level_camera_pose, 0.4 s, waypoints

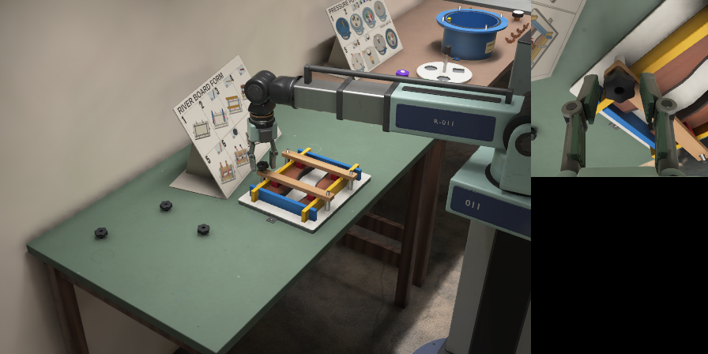R -21 909 1501, 0 100 0, 97 0 24, 42. Base. Camera 994, -1 54 84, 100 1 0
R495727625500600500597500524042 B500500500

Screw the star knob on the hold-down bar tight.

R495727625500600500597500526002
